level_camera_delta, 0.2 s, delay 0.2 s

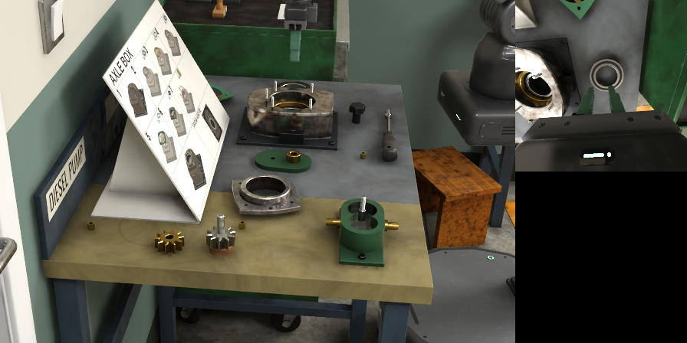R 96 647 1729, 0 100 0, 9 0 100, 26. Base. Camera 1608, 1 48 88, 100 -2 0

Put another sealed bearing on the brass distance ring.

R501545516501500500500 B500500500
